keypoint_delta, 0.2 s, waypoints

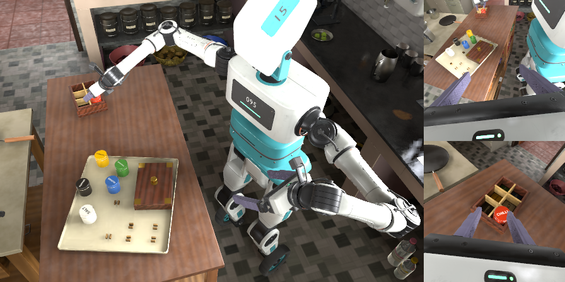R -512 1055 1240, -57 72 39, 56 0 83, 66. L 150 827 585, -49 65 58, 77 0 64, 128. Base. Camera 1164, 2 74 68, 100 -3 0

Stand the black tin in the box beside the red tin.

R512496457501502475482501486 L500500500 B500500500
